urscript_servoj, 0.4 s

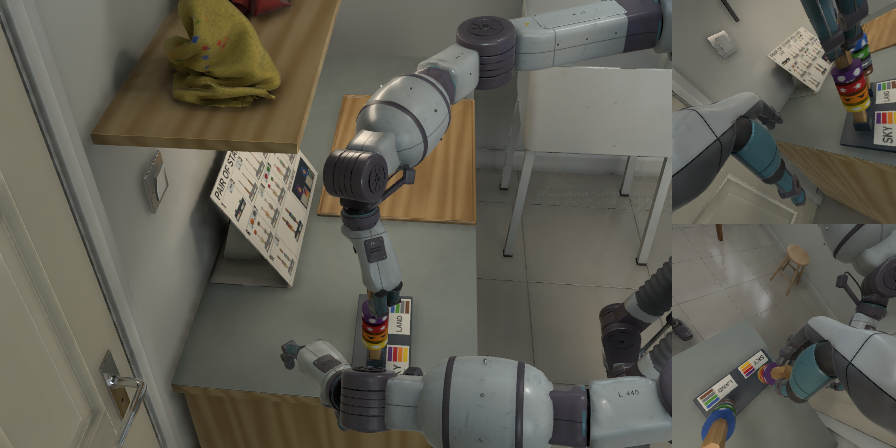R joints 101 -12 -89 54 98 -78 -49, 679 325 241, 13 -32 -94, -38 86 -35, 23, tips 21 36 153, 34 78 154, 9 80 154. L joints 65 64 -55 74 119 -48 -61, 765 486 146, 17 -18 -97, -67 70 -25, 119, tips 22 14 152, 30 -130 154, 6 -130 154. Torso joints 527. Base. Camera 601 1228 1225, 12 -73 -67, -99 -12 -4
servoj([1.7685, -0.2026, -1.5612, 0.9393, 1.7160, -1.3618, -0.8635]) # right
rq_move(206) # right
set_thumb([0.021, 0.036, 0.153]) # right
set_index([0.034, 0.078, 0.154]) # right
set_middle([0.009, 0.080, 0.154]) # right
servoj([1.1259, 1.1195, -0.9597, 1.2903, 2.0697, -0.8384, -1.0661]) # left
rq_move(0) # left
set_thumb([0.022, 0.014, 0.152]) # left
set_index([0.030, -0.130, 0.154]) # left
set_middle([0.006, -0.130, 0.154]) # left
set_torso([0.527])
set_base([0.000, 0.000, 0.0000])

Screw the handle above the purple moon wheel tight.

servoj([1.7954, -0.1252, -1.6083, 1.0967, 1.5339, -1.2282, 0.0298]) # right
rq_move(238) # right
set_thumb([0.022, 0.049, 0.149]) # right
set_index([0.032, 0.072, 0.153]) # right
set_middle([0.008, 0.074, 0.152]) # right
set_base([0.000, 0.000, -0.0001])
